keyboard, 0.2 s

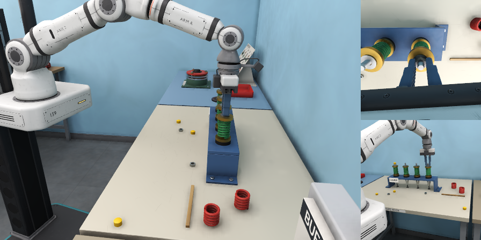R 147 291 794, 0 100 0, -4 0 -100, 18. Base. Camera 507, 0 38 92, 100 -1 0

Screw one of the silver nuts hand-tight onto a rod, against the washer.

> z15
